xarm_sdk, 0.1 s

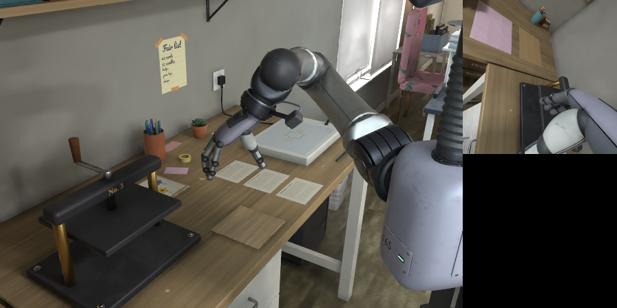R 352 -188 1188, -12 -10 -99, 99 -4 -12, 81, tips 13 -10 103, 18 89 104, 3 90 105, -11 90 102. Camera 497 522 1564, -17 -89 -43, -98 19 -1
arm.set_servo_cartesian([351.7, -187.8, 1188.4, -173.3, 6.1, 88.5])
arm.set_gripper_position(850)
arm.move_thumb(12.5, -10.3, 103.3)
arm.move_index(17.7, 89.0, 104.3)
arm.move_middle(3.3, 89.6, 105.3)
arm.move_ring(-10.5, 89.9, 102.2)

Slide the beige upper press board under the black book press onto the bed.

arm.set_servo_cartesian([353.0, -236.3, 1125.4, -157.2, 21.2, 89.3])
